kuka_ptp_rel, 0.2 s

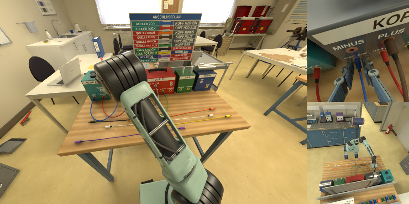R joints -41 40 -14 82 -18 30 46, 676 303 59, 58 0 -82, 1 -100 0, 24. Torso joints 253. Base. Head -9 41. Camera 3 122 547, 74 -11 -66, -15 -99 0

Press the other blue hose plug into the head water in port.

GRIP(27.7)
